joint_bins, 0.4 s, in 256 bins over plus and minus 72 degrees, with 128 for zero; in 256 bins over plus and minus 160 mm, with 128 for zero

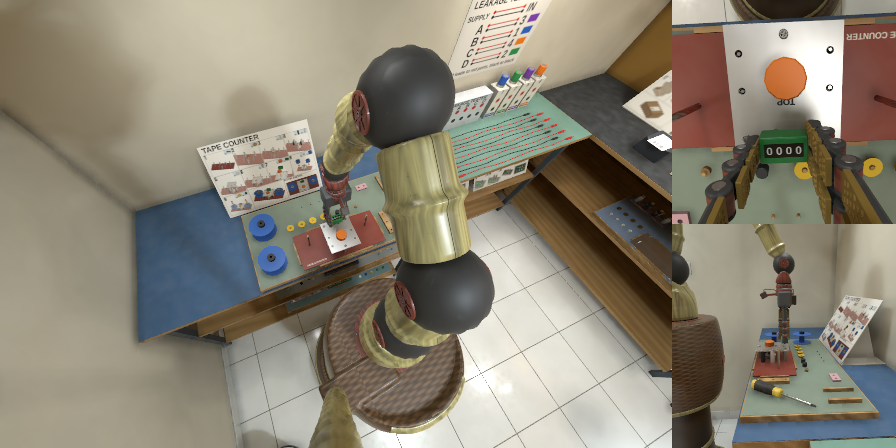R joints 9 4 39 109 -1 28 -2, 456 -66 922, 0 -1 -100, 11 99 -1, 43. Torso joints 254. Camera 33 161 1728, 43 -23 -87, -47 -88 0

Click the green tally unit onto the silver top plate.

127 128 128 129 129 127 128 65 128
